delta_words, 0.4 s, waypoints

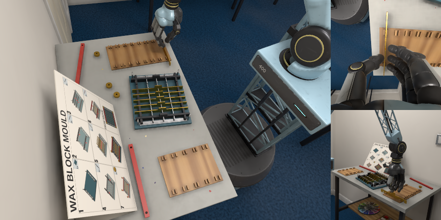R 79 738 830, -5 100 -2, -95 -5 -31, 8, tips 0 -16 176, 30 14 178, 0 14 178, -30 14 178. Camera 1610, 10 86 51, 99 -11 0

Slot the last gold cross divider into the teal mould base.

R down 26 tipaway 0 open 1t500499500i500499500m500500500r500500500
